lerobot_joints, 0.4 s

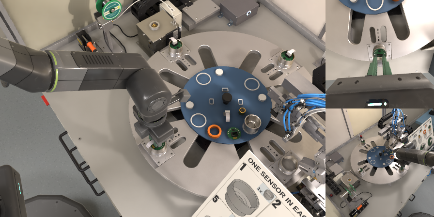R joints -8 40 84 0 56 -7, 576 2 71, 0 0 -100, 25 -97 0, 13. Torso joints 493. Base. Camera 479 -371 877, 16 48 -86, 93 -36 -3
{"j1.pos": -7.5, "j2.pos": 39.8, "j3.pos": 83.6, "j4.pos": -0.2, "j5.pos": 56.3, "j6.pos": -7.0, "grip.pos": 12, "t1.pos": 492.7, "forward.pos": 0.0, "left.pos": 0.0, "turn_left.pos": 0.0}

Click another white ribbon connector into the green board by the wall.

{"j1.pos": -7.5, "j2.pos": 40.4, "j3.pos": 83.7, "j4.pos": -0.2, "j5.pos": 55.6, "j6.pos": -7.0, "grip.pos": 0, "t1.pos": 492.7, "forward.pos": 0.1, "left.pos": -0.1, "turn_left.pos": 0.0}
